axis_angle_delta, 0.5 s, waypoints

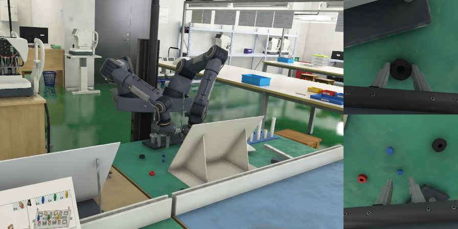R 525 -55 821, -22 13 -97, -53 -85 0, 32. L 423 123 771, -26 -2 -97, -6 100 0, 43. Base. Camera 1974 -493 1389, -92 30 -26, 29 95 7

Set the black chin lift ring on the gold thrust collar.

right position: 0.0 0.0 0.0
left position: -2.2 -2.1 7.8; gripper: 3.3
base: 0.0 0.0 0.0
